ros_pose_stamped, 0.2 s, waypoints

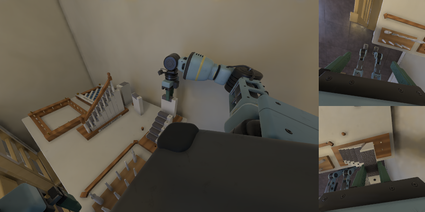R 394 -564 248, 0 1 -100, -2 -100 -1, 31. L 320 47 302, 0 0 -100, 2 -100 0, 110. Base. Head -57 38. Camera 147 -72 607, 43 -66 -62, -84 -55 0
right_pose: {position: {x: 0.3936, y: -0.5637, z: 0.2482}, orientation: {x: -1.000, y: 0.010, z: -0.002, w: 0.003}}
right_gripper: {position: 0.0306}
left_pose: {position: {x: 0.3200, y: 0.0466, z: 0.3023}, orientation: {x: -1.000, y: -0.010, z: 0.002, w: 0.001}}
left_gripper: {position: 0.1100}
base: {forward: 0.0000, left: 0.0000, turn_left: 0.000}
head: {pan: -0.992, tilt: 0.663}

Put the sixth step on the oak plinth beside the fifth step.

right_pose: {position: {x: 0.3934, y: -0.5579, z: 0.2112}, orientation: {x: -1.000, y: 0.010, z: -0.002, w: 0.004}}
right_gripper: {position: 0.0000}
left_pose: {position: {x: 0.3198, y: 0.0468, z: 0.3023}, orientation: {x: -1.000, y: -0.010, z: 0.002, w: 0.001}}
base: {forward: -0.0001, left: 0.0000, turn_left: 0.000}
